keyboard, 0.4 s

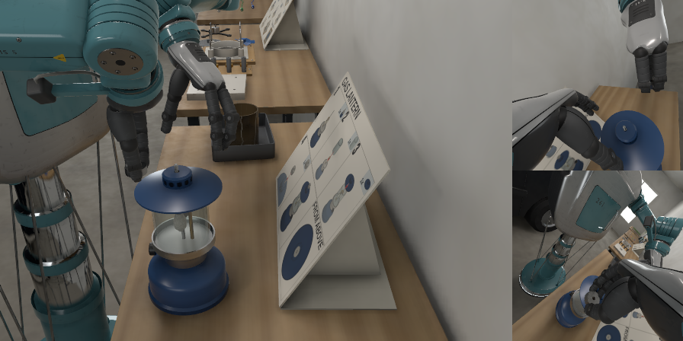R -161 312 572, 0 100 -1, -18 1 98, 19, tips 15 29 124, 24 63 125, 6 62 125. L -102 328 697, -17 96 -24, -83 0 56, 92, tips 15 8 124, 21 -100 126, 4 -99 126. Base. Camera 608, -1 49 87, 100 2 0

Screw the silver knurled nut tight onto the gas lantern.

R> d15 r13 w38 e15 x15 L> d23 f33 w35 k13 j9 z4 thumb -1 21 -13 index 0 -22 -15 middle 0 -21 -13
